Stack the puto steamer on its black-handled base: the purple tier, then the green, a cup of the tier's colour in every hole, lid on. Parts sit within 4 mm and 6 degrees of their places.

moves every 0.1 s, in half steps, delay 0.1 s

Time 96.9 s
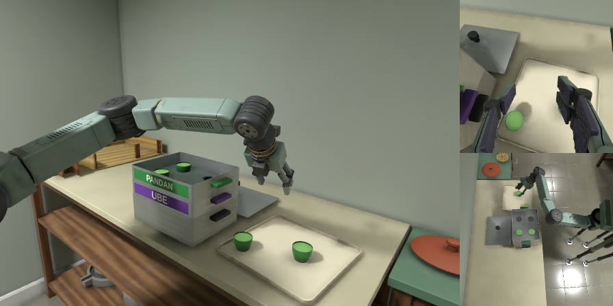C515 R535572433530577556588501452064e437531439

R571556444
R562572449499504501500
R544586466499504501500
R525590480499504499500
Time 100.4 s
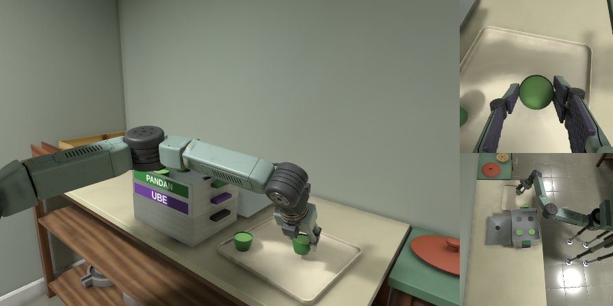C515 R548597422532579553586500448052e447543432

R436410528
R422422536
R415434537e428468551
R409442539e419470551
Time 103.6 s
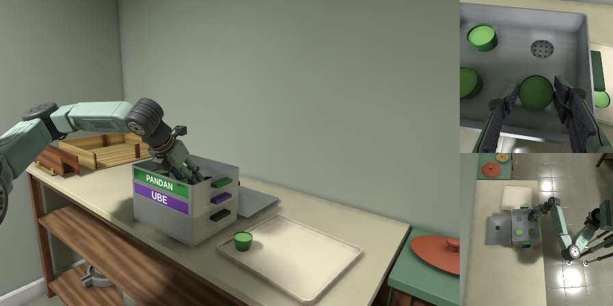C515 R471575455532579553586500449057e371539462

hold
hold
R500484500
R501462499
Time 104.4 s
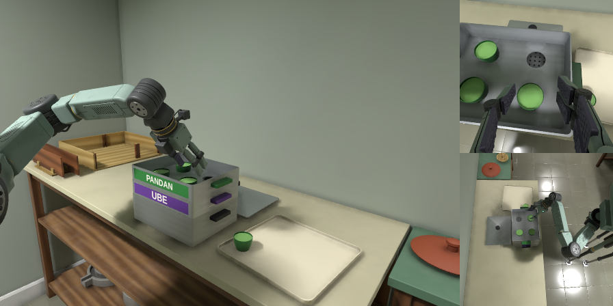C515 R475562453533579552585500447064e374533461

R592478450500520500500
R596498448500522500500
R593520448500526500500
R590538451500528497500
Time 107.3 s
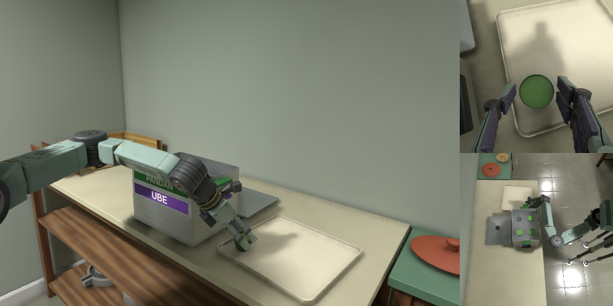C515 R510607433554579530549500413060e401557463

hold
hold
R500500500500500500496
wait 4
R500482500
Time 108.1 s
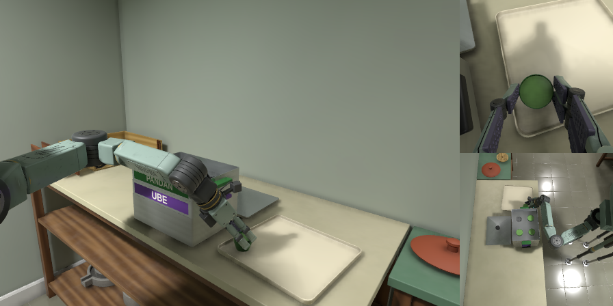C515 R510607433554579530549500413052e401557463

R500458500
R500428500
R499406501
R500392503
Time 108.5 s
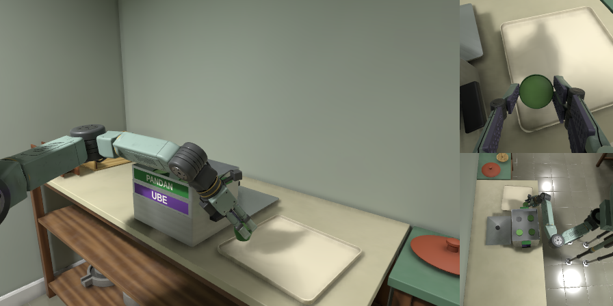C515 R510594433554579530549500413052e401550462

R495384507500498500500
R489386518500496500500
R480390532501494499500
R472406550500492500500
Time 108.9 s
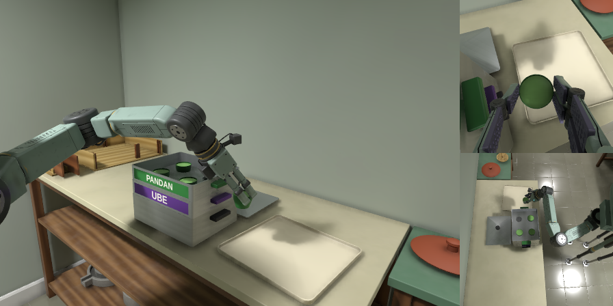C515 R509573436553579531550500414052e399541461

R461416565500490500500
R452434578500490500500
R449448587501490499500
R446462592500490500500
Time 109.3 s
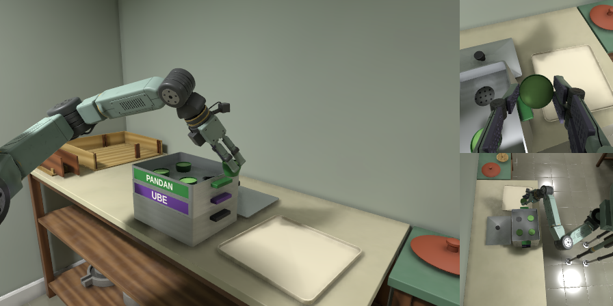C515 R499556452551579535556500417052e387534461

R443472595500490500500
R443490592500490500500
R446506586501492499500
R467524554501494501500
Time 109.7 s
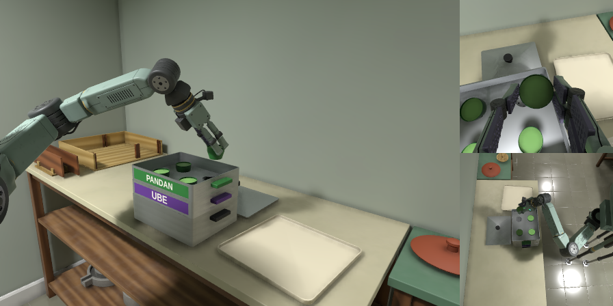C515 R487553471549579537562499421052e374537462

R485534525501496501500
R498526504
R500510500
hold
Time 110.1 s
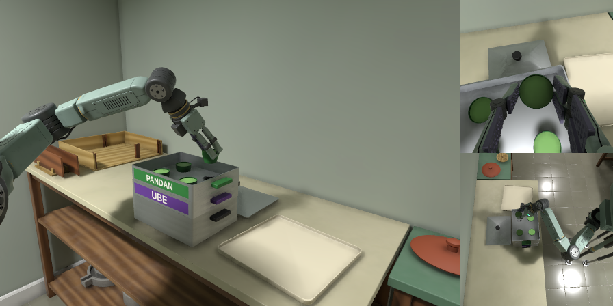C515 R485558474548579539563500422052e371539462

hold
R500514500
R500530500
R500550500
R501558499
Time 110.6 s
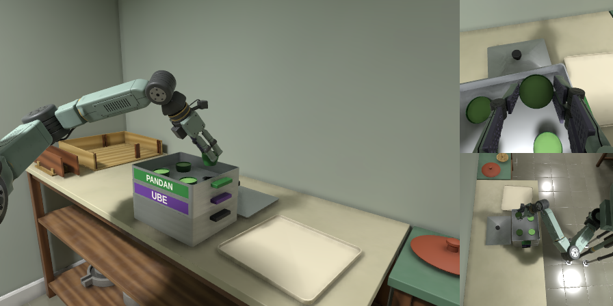C515 R485561474548579539563500422052e371541463

R500552500
R499540499
R499532499
R501524499500500500512
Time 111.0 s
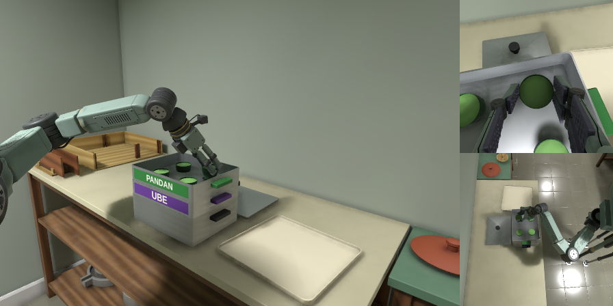C515 R485572474548579539563500422052e369547464

R500516500
hold
hold
hold
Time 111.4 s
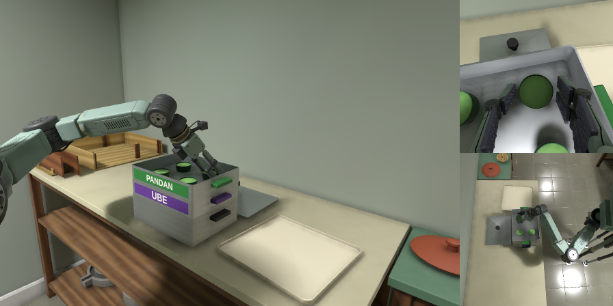C515 R485575474548579539563500422064e369548464

hold
R500482500
R503460503
R509436516500498500500
R518426532499496501492
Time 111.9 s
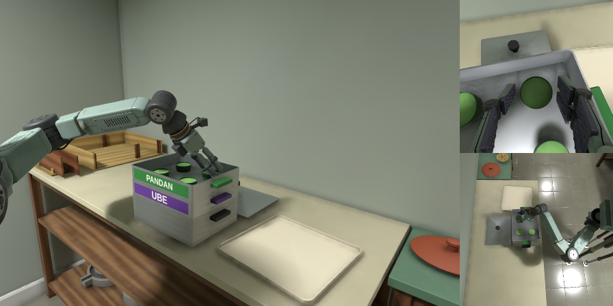C515 R485571474548579539563500422064e370546463

R532440560497490503500
R542466583496486504500
R550492595494482505500
R551510599493478507500
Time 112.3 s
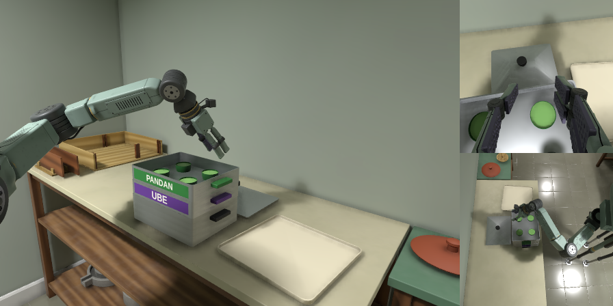C515 R491559485544581540568500426056e379539463

R550526598494478508500
R547540595495478507500
R545556586494478505500
R539572573496478504500
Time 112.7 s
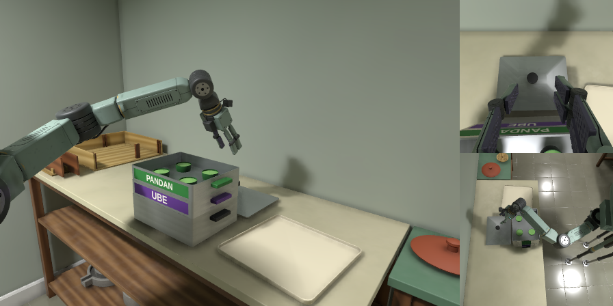C515 R502563505533585541578500437056e397538461

R527588554496480504500
R517592533497484503500
R508578515499488501500
R501558504499492501500
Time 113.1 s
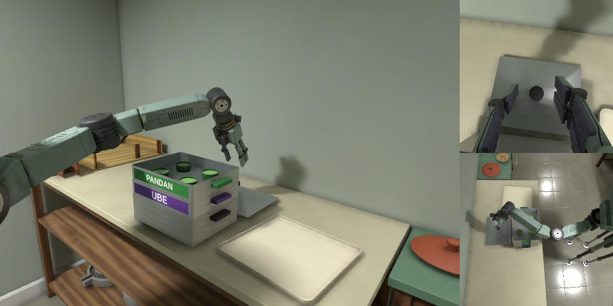C515 R508581517524588541586500449056e411546458

R500532500
R500510500
hold
hold
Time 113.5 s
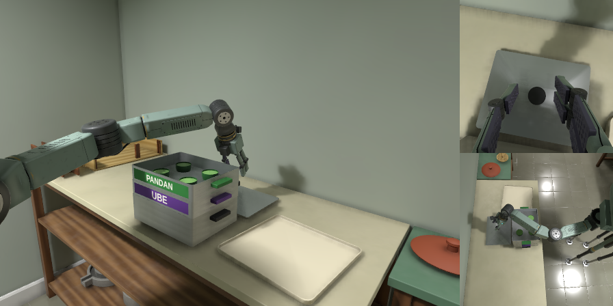C515 R508587518523588541588500452056e411548459

R496516493
R495532486
R496546490
R499546496
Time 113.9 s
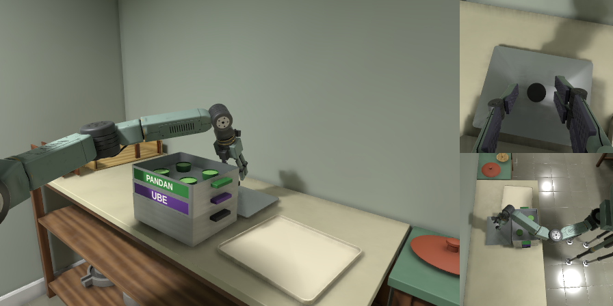C515 R507591516523588541588500452056e410549459

R499542499
R500532500e497524503
R500518500
hold
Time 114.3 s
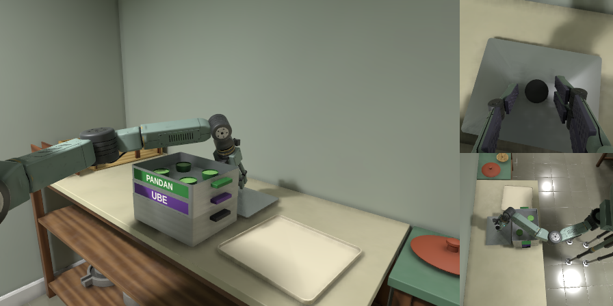C515 R507599516523588541587500452056e408554460

hold
R500498500500500500460
R500500500500500500460
R500500500500500500460
R500500500500500500460
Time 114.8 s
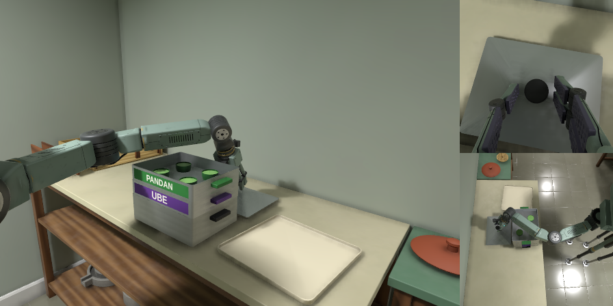C515 R507600515523588541587500452048e408555460

R500500500500500500460
R500500500500500500464
hold
hold
